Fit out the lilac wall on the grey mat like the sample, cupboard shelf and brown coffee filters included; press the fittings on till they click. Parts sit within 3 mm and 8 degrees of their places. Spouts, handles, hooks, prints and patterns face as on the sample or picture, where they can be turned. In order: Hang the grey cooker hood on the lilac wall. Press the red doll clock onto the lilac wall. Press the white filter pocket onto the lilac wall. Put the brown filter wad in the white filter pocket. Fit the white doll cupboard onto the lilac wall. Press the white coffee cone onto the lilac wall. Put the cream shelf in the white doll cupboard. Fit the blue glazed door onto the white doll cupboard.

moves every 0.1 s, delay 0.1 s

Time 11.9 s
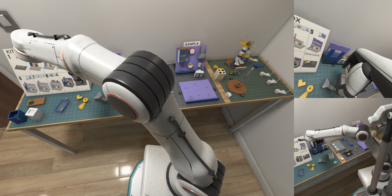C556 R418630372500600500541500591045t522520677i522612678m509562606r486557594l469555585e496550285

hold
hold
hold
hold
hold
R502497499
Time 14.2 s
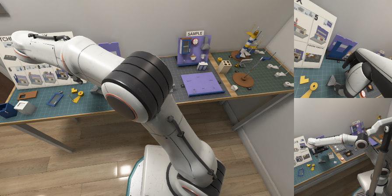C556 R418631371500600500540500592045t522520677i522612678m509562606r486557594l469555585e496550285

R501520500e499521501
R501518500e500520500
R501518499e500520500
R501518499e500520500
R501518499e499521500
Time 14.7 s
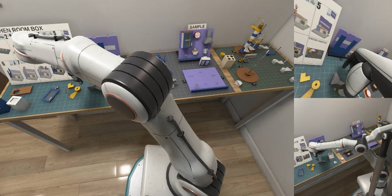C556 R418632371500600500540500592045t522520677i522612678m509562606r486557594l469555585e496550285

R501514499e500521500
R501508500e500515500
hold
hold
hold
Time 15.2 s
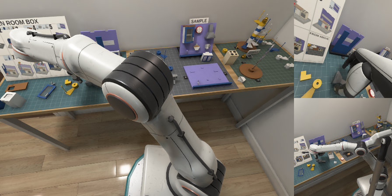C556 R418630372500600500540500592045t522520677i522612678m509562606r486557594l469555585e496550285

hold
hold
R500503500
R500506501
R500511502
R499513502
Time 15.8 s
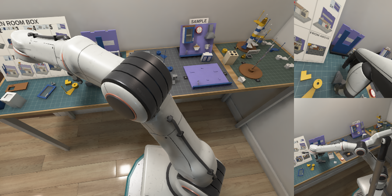C556 R418632372500600500540500591045t522520677i522612678m509562606r486557594l469555585e495551286

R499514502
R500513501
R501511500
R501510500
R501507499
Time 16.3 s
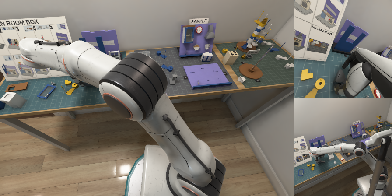C556 R417639373500600500540500592045t522520677i522612678m509562606r486557594l469555585e494552287

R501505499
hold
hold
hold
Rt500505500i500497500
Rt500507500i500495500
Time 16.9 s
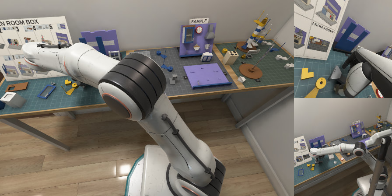C556 R417641373500600500540500592044t522521677i522611678m509562606r486557594l469555585e494553287

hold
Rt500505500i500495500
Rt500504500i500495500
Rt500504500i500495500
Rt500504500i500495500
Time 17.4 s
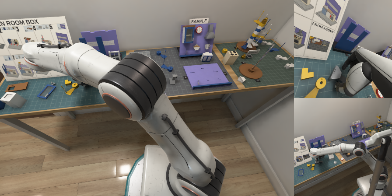C556 R417641373500600500540500592032t522530677i522604678m509562606r486557594l469555585e494553287

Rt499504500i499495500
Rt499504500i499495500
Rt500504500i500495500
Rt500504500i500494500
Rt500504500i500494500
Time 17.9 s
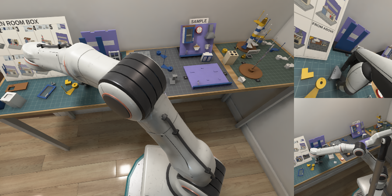C556 R417641373500600500540500592023t521535677i522597678m509562606r486557594l469555585e494553287

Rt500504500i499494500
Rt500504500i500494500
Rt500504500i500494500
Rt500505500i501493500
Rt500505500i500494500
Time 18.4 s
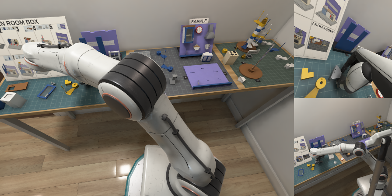C556 R417641373500600500540500592014t521540677i522589679m509562606r486557594l469555585e494553287

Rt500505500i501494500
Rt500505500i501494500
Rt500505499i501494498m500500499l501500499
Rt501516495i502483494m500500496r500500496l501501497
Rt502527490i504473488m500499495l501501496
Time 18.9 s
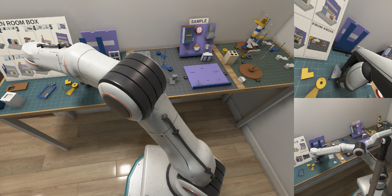C556 R417641373500600500540500592006t521545677i523583678m509562605r486557593l470556584e494553287

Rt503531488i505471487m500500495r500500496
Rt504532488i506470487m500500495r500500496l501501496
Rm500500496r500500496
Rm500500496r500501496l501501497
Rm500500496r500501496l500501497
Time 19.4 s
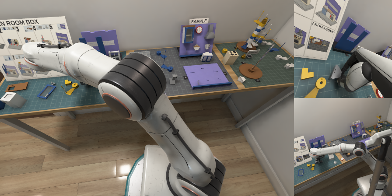C556 R417641373500600500540500592005t521546676i523582678m509562598r486557587l470557578e494553287

hold
R503500499i505471488m500500496r500501496l500501497
R507500497m500500496r500501496l500501497
R510499496
R511499496t503531489m500501496r499502498l500501498
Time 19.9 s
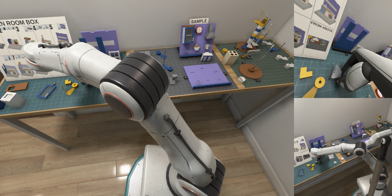C556 R419641372500600500540500591005t521546676i523582678m509563592r486559581l469559574e495551286

R508500497
R506499497
Rr500502499
hold
hold
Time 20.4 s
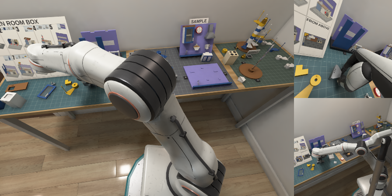C556 R422641371500600500540500592006t521546676i523582678m509564589r486561580l469560572e497550285

Rt502516496i503484495r499500500
Rt501500500i500499500r500499500
Rt500499500i500501500
R501500500t500499500i499501500
Rt500499499i500502499
Rt500498499i499502499
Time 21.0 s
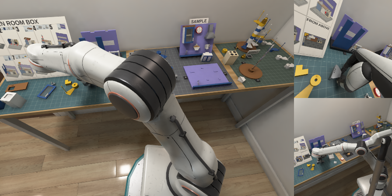C556 R422642371500600500540500592009t521543677i523584679m509564589r486560580l469560572e497550285

Rt500492499i499511499m500499506r500500504l501498504
Rt500486500i499516500r500498505l500498505
Rt500484501i499519501m500498511r500496506l501497508
Rt500483501i499517501m500500506r500498508
Rt500489500i500512500m500502505l500500504
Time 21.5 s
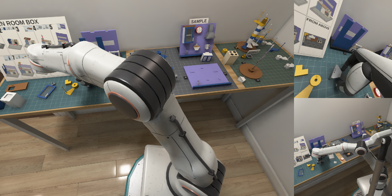C556 R422642371500600500540500592033t521528676i522603678m509562598r486557586l469557579e497550285

Rt500495500m500500506r500500506l500500502
Rl500500502
Ri500501500r500500503l501499503
Rl501500502
Rl501499501
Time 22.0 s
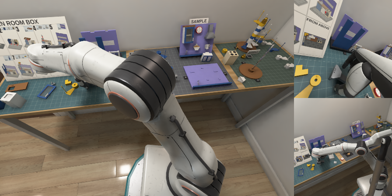C556 R422642371500600500540500592045t521521677i522612678m509562605r486557594l470555584e497550285

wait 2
R500499499
R499499500
R497499501
R497499501500499501500
R496499501
R496498501500499500500
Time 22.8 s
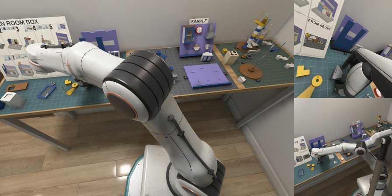C556 R420642372500600500540500592045t521521677i522612678m509562605r486557594l470555584e496550286

R495499501
R495499501500499500500
R495499502500498500500
R495499502
R495499501500499501500
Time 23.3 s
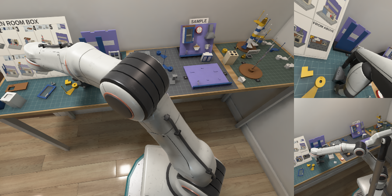C556 R417642373500600500538500593045t521521677i522612678m509562605r486557594l470555584e494552287

R495499501
R496499501501499500500
R496499501501498500500
R496499501
R497499501
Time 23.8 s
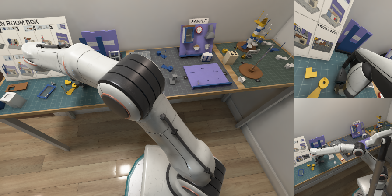C556 R414642374500600500535500594045t521521677i522612678m509562605r486557594l470555584e493554287

hold
hold
hold
Rt500506500i500495500
hold
Ri500495500
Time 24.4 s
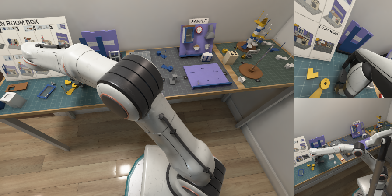C556 R413642374500600500535500594039t521525677i522609678m509562605r486557594l470555584e492554288

Rt500504500i500495500
Rt500504500i500495500
Rt500504500i500495500
Rt500504500i500495500
Rt500505499i500494499r500500499
Rt502517497i502483497m500500496r500500496l500501497
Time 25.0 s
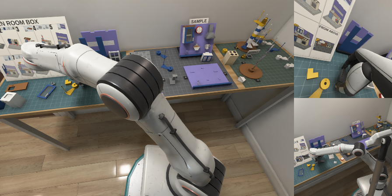C556 R413642374500600500535500594032t521529677i522603678m509562605r486557594l470555584e492554288

Rt502528493i503472493m500499495l501500496
Rt503531492i504470492r500500496l501501496
Rt503532492i504469491m500500495r500500496l501501496
Rm500500495r499500496
Rr499500496l500501497
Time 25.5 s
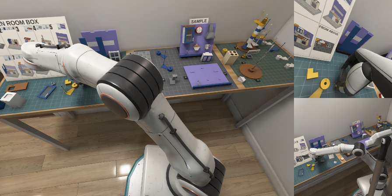C556 R413642374500600500535500594029t521531676i522602678m509561599r486557588l470557579e492554288

Rm500500496r500501496l500501497
R500495499m500500496r500501496l500501497
R500488499
R501477500m500501496r500501497l500501497
R501465500
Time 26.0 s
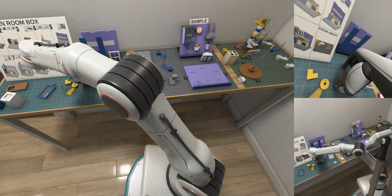C556 R413637374500600500535500594029t521531676i522601678m509562592r486558582l469558574e493553287

R501461500r499502498l500501498
R501466499m500502498r499502498
R501474500
R501481500
R501490499
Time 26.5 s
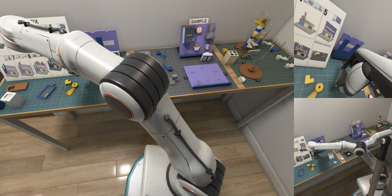C556 R413621374499600500535500594030t521531676i522601678m509564589r486560580l469559572e495552286

hold
hold
hold
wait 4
B501497500
B502489500
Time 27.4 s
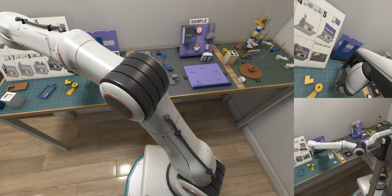C556 R413620374500600500535500594031t521531676i522601678m509564589r486560580l469559572e495552286

B504476500
B507465500
B509455500
B511447500
B511441500
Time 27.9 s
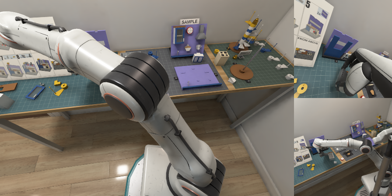C556 R414620374500600500535500594031t521531676i522601678m509564589r486560580l469559572e492552286

B512439500
R500500499 B512438500
B512441500
B510447500
B509453500
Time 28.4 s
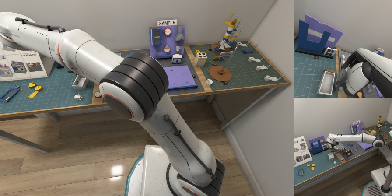C556 R413620374499600500535500594031t521531676i522601678m509564589r486560580l469559572e494552286

B507461500
B505473500
B503485500
hold
hold
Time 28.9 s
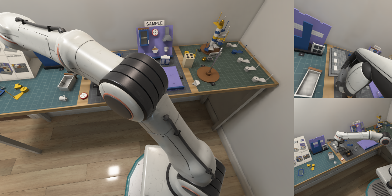C556 R413620374499600500535500594031t521531676i522601678m509564589r486560580l469559572e494552286

hold
hold
hold
hold
hold
R509499500500498500500
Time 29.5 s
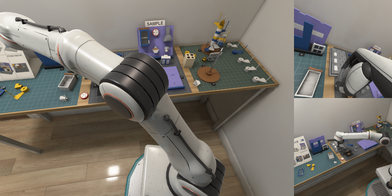C556 R413620374500600500535500594031t521531676i522601678m509564589r486560580l469559572e494552286

R520499501500496500500
R535498503500491500500
R549498504500486500500
R557497504500480500500
R559498504500475501500
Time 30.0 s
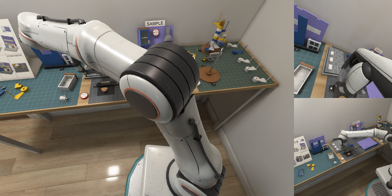C556 R430620376500600500519500598031t521531676i522601678m509564589r486560580l469559572e514540279

R556499504500474501500
R552498504500474500500
R545498504500476500500
R537498503500480500500
R532499502500482500500
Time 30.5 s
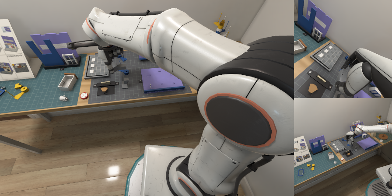C556 R457620378500600500471500596031t521531676i522601678m509564589r486560580l469559572e534533267

R530499502500482500500
R529499503500483500500
R529499502500483500500
R528498502500483500500
R529498502500482500500
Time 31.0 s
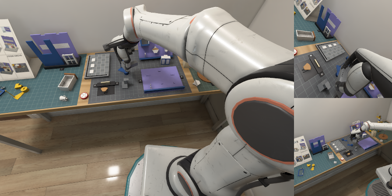C556 R471620380500600500444500583031t521531676i522601678m509564589r486560580l469559572e538533264

R530499502499482500500t504532492i503469491r500501499
R531500503499481500500
R533500503499479500500
R538499503499477500500
R544499503499475500500
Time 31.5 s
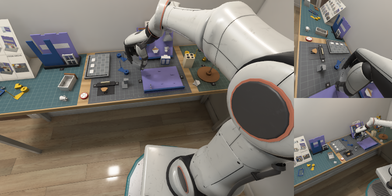C556 R490620382500600501415499553031t523531676i521601678m509564589r486561579l469559572e539534270

R550499504499473500500
R556500505499471499500
R561500505498472499500
R562502505498475499500
R558510505498480498500
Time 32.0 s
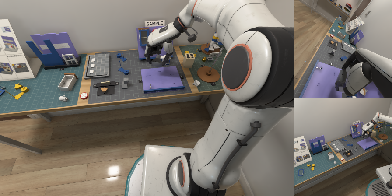C556 R519619385498600502400498505031t523531676i521601678m509564589r486561579l469559572e545538288

R548521503497486498500
R533529502497492498500
R517532501498497498500t502532492
R506527499
R502517498
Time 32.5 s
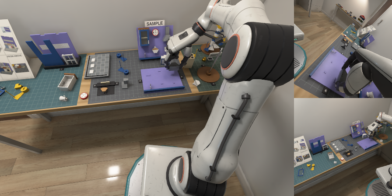C556 R537632386499600500401499487031t523531677i521601678m509564589r486561579l469559572e550543298

R500507498
R500502498
R500500499t501532492
hold
hold
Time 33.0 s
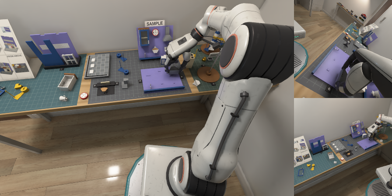C556 R537636386500600500401500487030t522531677i521601678m509564589r486561579l469559572e550544299

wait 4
R500499499
R499501499501499500500
R499503498501499501500
R500503498501498501500
R501503499501498501500
